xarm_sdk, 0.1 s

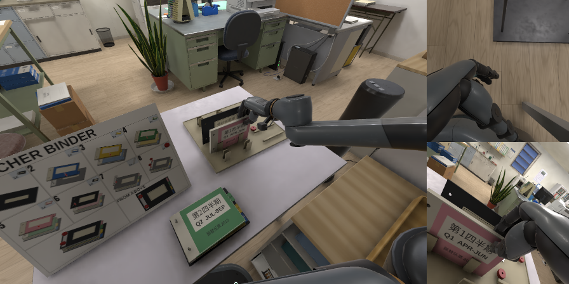R 596 -193 846, 29 16 -94, 88 33 33, 4, tips 16 37 123, 24 57 124, 6 57 125, -14 58 122. L -86 325 323, 69 -11 -72, 56 -54 62, 96, tips 17 13 122, 29 -106 123, 6 -107 125, -18 -107 121. Base. Head -8 48. Camera 128 -11 1263, 66 -9 -74, -14 -99 0
right.set_servo_cartesian([595.5, -193.2, 846.0, 160.6, -2.4, 111.5])
right.set_gripper_position(32)
right.move_thumb(16.0, 36.8, 123.5)
right.move_index(24.4, 56.9, 124.4)
right.move_middle(5.6, 57.0, 125.1)
right.move_ring(-13.5, 58.0, 121.5)
left.set_servo_cartesian([-86.2, 325.4, 322.8, 139.0, -18.2, 61.2])
left.set_gripper_position(850)
left.move_thumb(16.9, 12.7, 121.9)
left.move_index(29.1, -106.0, 123.5)
left.move_middle(5.6, -106.9, 124.6)
left.move_ring(-18.0, -107.0, 121.0)
base.move(0.0, 0.0, 0.0)
head.move(-8.0, 47.9)

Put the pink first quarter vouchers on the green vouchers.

right.set_servo_cartesian([596.3, -193.3, 852.3, 160.4, -2.4, 111.4])
right.set_gripper_position(0)
right.move_thumb(20.3, 65.4, 110.5)
right.move_index(23.4, 42.1, 117.7)
right.move_middle(5.6, 46.8, 120.4)
right.move_ring(-12.6, 51.1, 118.9)
left.set_servo_cartesian([-86.0, 325.3, 322.6, 139.0, -18.2, 61.2])
left.move_thumb(16.8, 12.6, 122.0)
left.move_index(29.1, -105.9, 123.5)
head.move(-7.9, 47.9)
